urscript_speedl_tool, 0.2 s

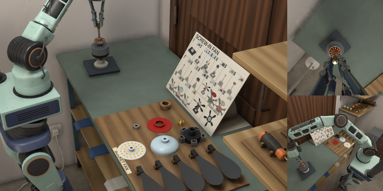R -227 868 1992, 0 100 -1, 99 0 -14, 15. Base. Camera 1122, 0 54 84, 100 1 0

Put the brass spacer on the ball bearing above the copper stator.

speedl(in_tool([0.001, 0.000, 0.131, 0.00, 0.00, 0.00]), a=5)
rq_move(254)
set_base([0.000, 0.000, 0.00])
